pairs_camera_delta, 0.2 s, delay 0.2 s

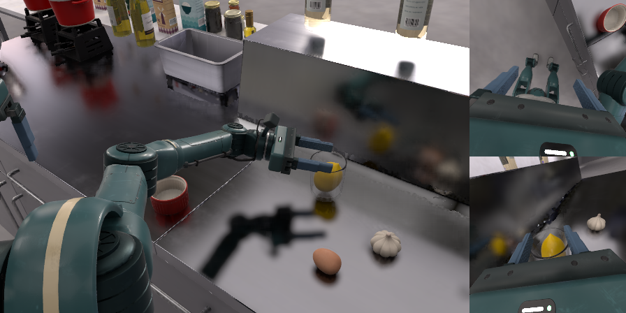R 200 1 943, 98 18 -8, -17 61 -77, 62. L -381 -1 683, 7 79 60, 99 -11 3, 110. Camera 689, -7 -79 -60

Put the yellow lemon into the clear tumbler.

R: position x=+0 y=-7 z=-9 rotation rx=+0.0 ry=-0.1 rz=+0.9 grip=+16 | L: position x=+0 y=+0 z=+0
